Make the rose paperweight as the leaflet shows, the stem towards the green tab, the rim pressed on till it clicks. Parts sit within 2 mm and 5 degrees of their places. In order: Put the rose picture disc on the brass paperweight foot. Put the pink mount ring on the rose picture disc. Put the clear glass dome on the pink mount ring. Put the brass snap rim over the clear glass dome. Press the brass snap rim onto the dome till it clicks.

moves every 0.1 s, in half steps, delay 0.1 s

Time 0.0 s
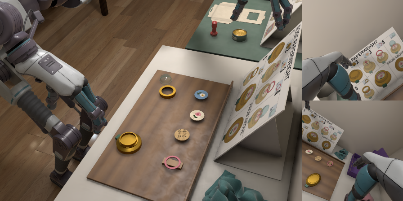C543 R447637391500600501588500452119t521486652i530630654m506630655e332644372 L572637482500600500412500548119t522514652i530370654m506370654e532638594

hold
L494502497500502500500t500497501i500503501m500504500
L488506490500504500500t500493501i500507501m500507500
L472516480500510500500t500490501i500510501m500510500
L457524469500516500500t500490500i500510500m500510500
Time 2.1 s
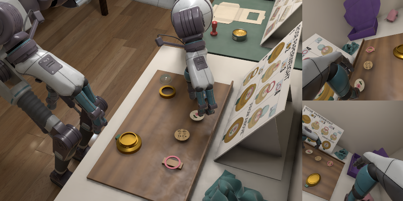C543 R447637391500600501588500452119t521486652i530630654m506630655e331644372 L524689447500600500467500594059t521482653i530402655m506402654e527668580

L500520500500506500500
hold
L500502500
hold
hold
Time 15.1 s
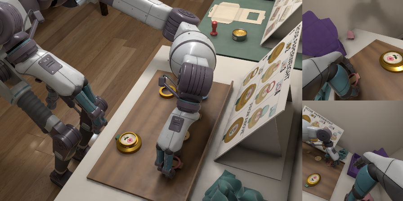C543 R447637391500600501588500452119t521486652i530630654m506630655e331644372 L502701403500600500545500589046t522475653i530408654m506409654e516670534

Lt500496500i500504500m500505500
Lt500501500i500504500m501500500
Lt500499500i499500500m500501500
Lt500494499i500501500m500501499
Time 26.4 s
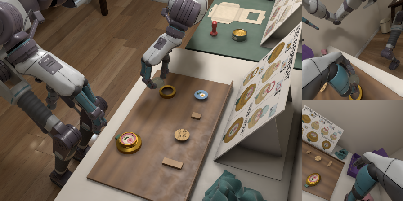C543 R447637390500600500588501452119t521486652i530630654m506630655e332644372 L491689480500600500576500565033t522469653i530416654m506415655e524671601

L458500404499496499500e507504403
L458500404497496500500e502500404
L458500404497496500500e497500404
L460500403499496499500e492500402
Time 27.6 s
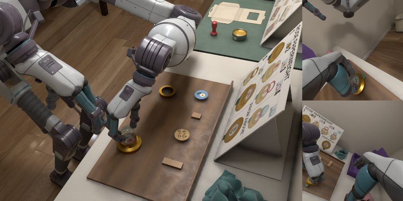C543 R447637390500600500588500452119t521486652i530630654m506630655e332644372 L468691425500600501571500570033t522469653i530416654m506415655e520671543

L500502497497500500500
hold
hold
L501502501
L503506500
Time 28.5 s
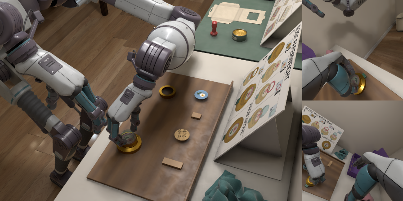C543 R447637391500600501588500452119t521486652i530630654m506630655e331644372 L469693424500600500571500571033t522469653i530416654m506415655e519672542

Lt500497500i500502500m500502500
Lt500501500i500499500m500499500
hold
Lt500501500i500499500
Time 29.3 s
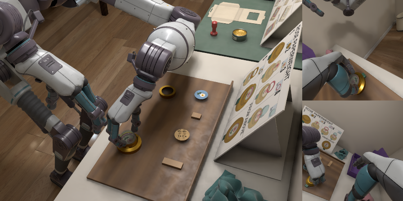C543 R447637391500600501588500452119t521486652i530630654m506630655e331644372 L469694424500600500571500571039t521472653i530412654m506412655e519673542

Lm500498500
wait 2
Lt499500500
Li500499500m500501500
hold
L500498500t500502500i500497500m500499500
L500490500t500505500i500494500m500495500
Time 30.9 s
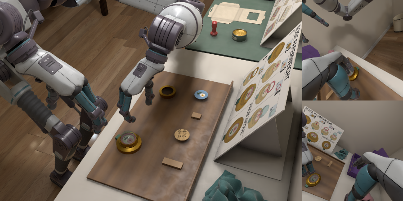C543 R447637391500600501588500452119t521486652i530630654m506630655e331644372 L479684444500600499571500571063t521484653i530401655m505400655e524669559

L550500590
L552500592
L552502592
L552510592e496496600
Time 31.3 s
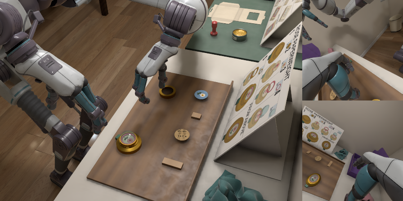C543 R447637391500600501588500452119t521486652i530630654m506630655e331644372 L490684464500600499571500571063t521484653i530401655m505400655e526670580

L549520586e492496596
L538536569
L526548547
L514542523
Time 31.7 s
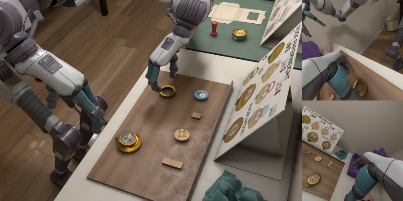C543 R447637391500600501588500452119t521486652i530630654m506630655e331644372 L499689481500600499571500571063t521484653i530401655m505400655e524670600

L506530506
L500516500
hold
L500500500
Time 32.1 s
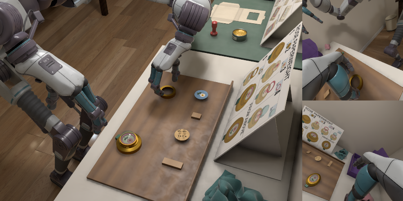C543 R447637391500600501588500452119t521486652i530630654m506630655e331644372 L500695482500600500571500571063t521484653i530401655m505400655e522673604

hold
L500502500
L501512501
L503522500
L503524500
L501520501
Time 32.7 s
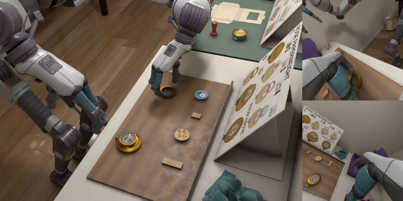C543 R447637391500600501588500452119t521486652i530630654m506630655e331644372 L501697482500600500571500571063t521484653i530401655m505400655e522674604

L500514500
L500510500500498500500
hold
hold
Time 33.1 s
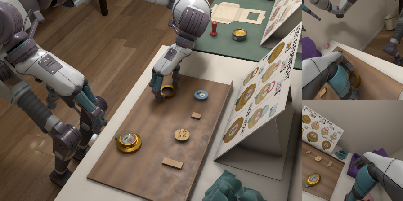C543 R447637391500600501588500452119t521486652i530630654m506630655e331644372 L501700482500600500570500571063t521484653i530401655m505400655e521676605

Lt500496500i500502500m500502500
Lt500493500i500505500m500505500
Lm500505500
Lt500496500i500505500m500505500
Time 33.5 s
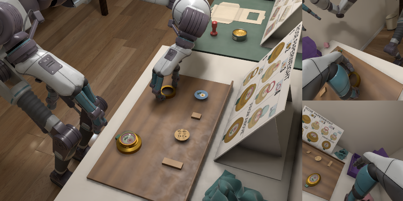C543 R447637391500600501588500452119t521486652i530630654m506630655e331644372 L501701482500600500570500571055t521480653i530404655m505403655e521676605

Lt500494499m500502499
Lt501479496i499512498m501506498
Lt503465492i499521496m501511497
Lt503463490i499524495m501513497
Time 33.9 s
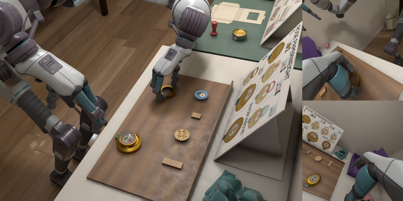C543 R447637391500600501588500452119t521486652i530630654m506630655e331644372 L501701483500600500570500571052t521477653i530405655m506405654e521676605

Lt503462489i500526494m500515496
hold
Lt504465490
Lt504468490i499522494m501512497
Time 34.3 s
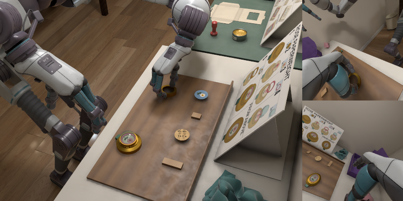C543 R446637391500600500588500452119t521486652i530630654m506630655e331644372 L501699482501600500570499571038t521469652i531411654m505409653e521675605

hold
Lt503476493i498516496m501509498
L500506500t501492498i499505499m500503499
L500498500t500499500i500501500m500501500
Lt500499500i501500500m499500500
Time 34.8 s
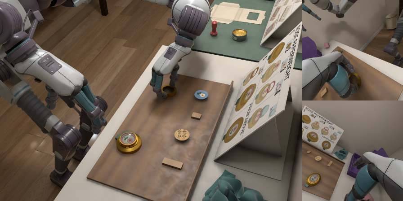C543 R447637391500600500588500452119t521486652i530630654m506630655e331644372 L501699482501600501570499571039t521469652i531411654m505409653e521675605

Lt500499500m500499500
Lt500500499i500499500
Lt500502500i500498500m500497500
L500500500t500508500i499493500m500493500
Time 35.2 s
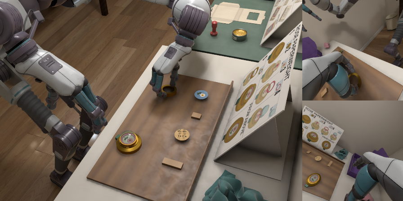C543 R447637391500600501588500452119t521486652i530630654m506630655e331644372 L501699482500600500570500571042t521471652i532409654m505408654e521675605

Lt501515501i499490500m500490500
Lt501519501i499491500m501491501
Lt501510501m501495501
Lt500502500m501499500
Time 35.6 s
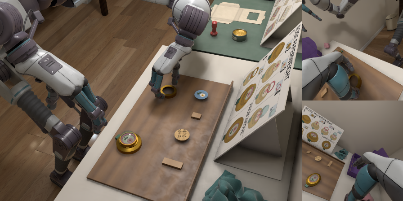C543 R447637391500600501588500452119t521486652i530630654m506630655e331644372 L501699482500600500570500571065t521485653i530400654m505398654e521675605

Lt500498500m500501500
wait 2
L501502501
L504506502
L506508500
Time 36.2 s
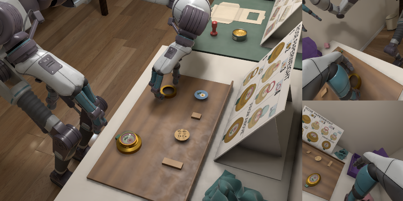C543 R447637391500600501588500452119t521486652i530630654m506630655e331644372 L501699483500600500570500571068t522487653i530398654m506398654e521675605

L503508500
L500508500
L500508500
L500506500
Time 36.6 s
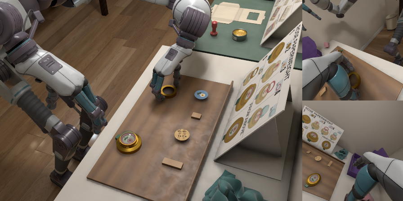C543 R447637391500600501588500452119t521486652i530630654m506630655e331644372 L501701483500600500570500571068t522487653i530398654m506398654e521676605

L500504500
L500500500
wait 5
Lt500497500i500503500m500502500
Lt500495500i500505500m500505500
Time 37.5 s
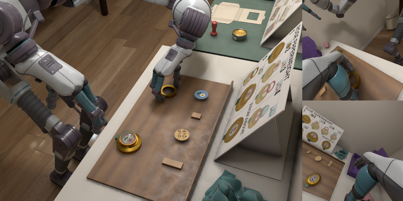C543 R447637391500600501588500452119t521486652i530630654m506630655e331644372 L501701483500600500570500571068t522487653i530398654m506398654e521676605

Lt500495500i500505500
Lt500495500i500505500m500505500
Lt500496500i500505500m500505500
Lt500496500i500504500m500505500
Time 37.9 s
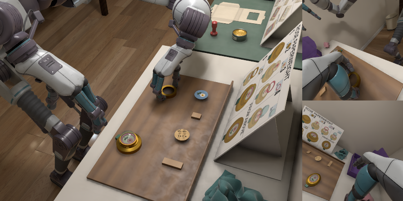C543 R447637391500600501588500452119t521486652i530630654m506630655e331644372 L501701483500600500570500571056t522481653i530404654m506403654e521676605

Lt499501500i500499500m500501500
Lt500493500i499504500m500502500
Lt501481497i499511498m500505498
Lt502471494i500518497m500509498
Lt502472494
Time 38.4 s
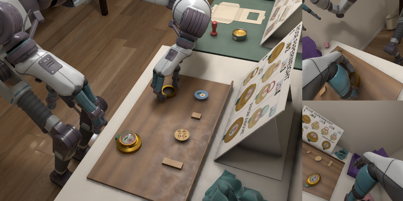C543 R447637391500600501588500452119t521486652i530630654m506630655e331644372 L501701483500600500570500571052t522478653i530407654m505405654e521676605

Lt502471493i500519496m501512497
Li499519496
Lt502472494
hold
L500498500
L500488500
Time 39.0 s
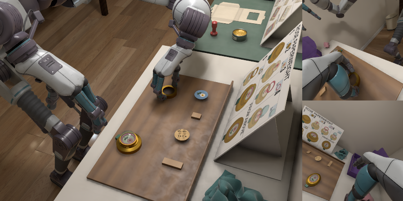C543 R447637391500600501588500452119t521486652i530630654m506630655e331644372 L501701483500600500570500571050t522477653i530407654m506405654e521676605

L500472497
L497448494
L489434483
L474436456
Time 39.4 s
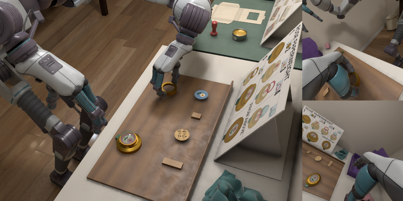C543 R447637391500600500588500452119t521486652i530630654m506630655e331644372 L501695482500600500570500571050t522477653i530407654m506406654e522674604

L459450431
L451470417e515488406
L447488410e508494404
L446498408e501500402
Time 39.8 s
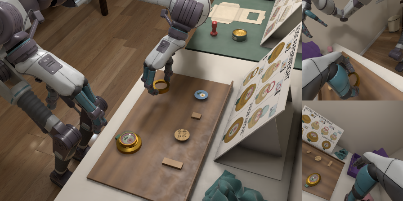C543 R447637391500600500588500452119t521486652i530630654m506630655e331644372 L494684469500600500570500571050t522477653i530407654m506406654e526670588

L447500410e495500402
L447500410e492500405
L446500408e488498404
L446502408
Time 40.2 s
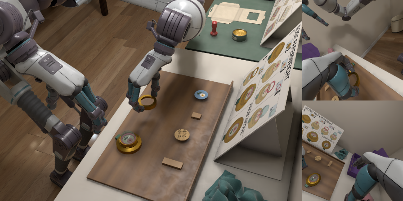C543 R447637391500600500588500452119t521486652i530630654m506630655e331644372 L482684449500600501570499571050t522477653i530407654m506406654e525670566

L448502411
L454506423
L465508437
L478512460
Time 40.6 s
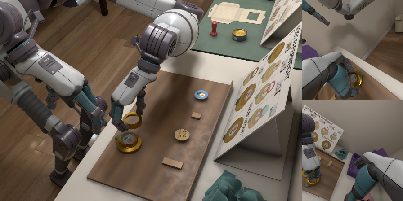C543 R447637390500600500588501452119t521486652i530630654m506630655e331644372 L471684430500600501570499571050t522477653i530407654m506406654e521669546

L489512480
L496508493
L500502500
hold
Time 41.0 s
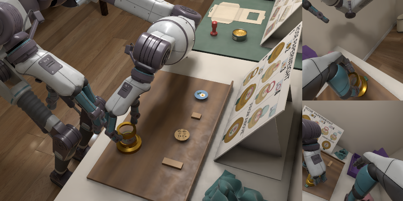C543 R447637391500600500588500452119t521486652i530630654m506630655e331644372 L468687424500600500570500571050t522477653i530407654m506406654e519670541

hold
L500506500
L503512500500502500500
L503520500
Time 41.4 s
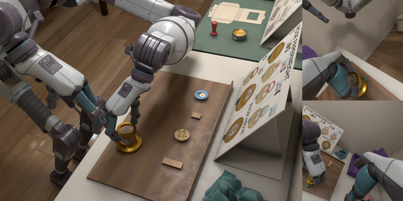C543 R447637391500600501588500452119t521486652i530630654m506630655e331644372 L468687425500600500570500571050t522477653i530407654m506406654e519671541

L501522499
L500522500e500506506
L500520500
L500516500
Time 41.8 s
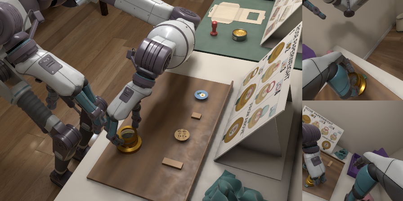C543 R447637391500600501588500452119t521486652i530630654m506630655e331644372 L468691424500600500571500571050t522477653i530407654m506406654e518673542

L500514500
L500512500
L500514500
L500520500
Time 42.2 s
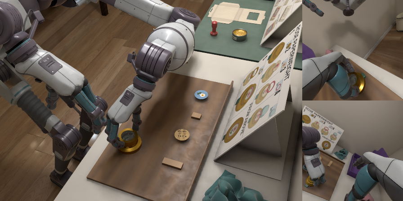C543 R447637391500600500588500452119t521486652i530630654m506630655e331644372 L468694424500600500571500571050t522478653i530408654m506406654e518674543

L500524500
L500526500
L500524500
L503518500
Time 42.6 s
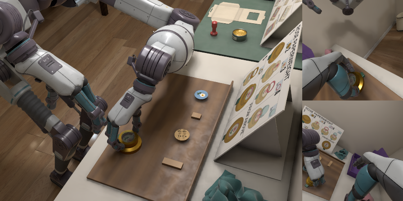C543 R447637391500600500588500452119t521486652i530630654m506630655e331644372 L468697424499600500571501571050t522478653i530409654m506406654e518676543

L503522500
hold
hold
L501508499t501473494i499515497m500510498
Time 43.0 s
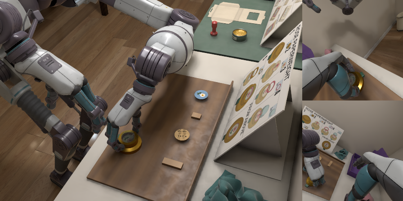C543 R446637391500600500588500452119t521486652i530630654m506630655e331644372 L468698424500600499571501571050t523478653i530409654m506406654e517676543

L500500500t500482497i499510499m500507499
L500500500t500494500i500504500m500502500
Lt500501500i501500500m501500500
hold
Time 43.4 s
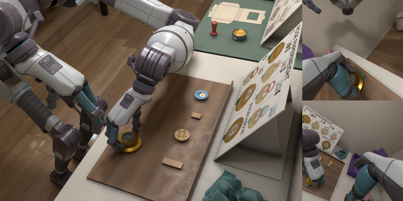C543 R447637391500600501588500452119t521486652i530630654m506630655e331644372 L468697424500600500571500571052t522479653i530408654m505406654e518676543

Li500499500m500499500
Lt500500499
L501496499t500501500i499498500m500498500
L503476497
L504460496
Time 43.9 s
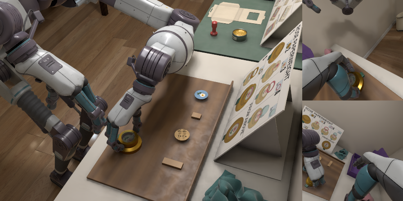C543 R447637391500600501588500452119t521486652i530630654m506630655e331644372 L468697424500600500571500571055t522481653i530406654m506404654e518676543

L503468497m500501500
Li500499500
hold
Lt499498500i500501500m500501500
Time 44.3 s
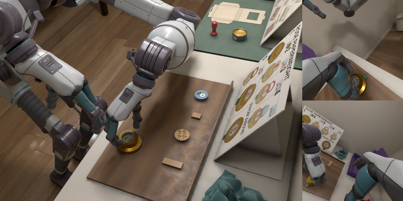C543 R447637391500600501588500452119t521486652i530630654m506630655e331644372 L469691424500600500571500571057t522482653i530405654m506404654e518673541

Lt499494500i500505500m500504500
Lt499491500i500508500m500508500
Lt500489500i500510500m500510500
Lt500489500i500510500m500510500
Lt500490500i500509500m500510500
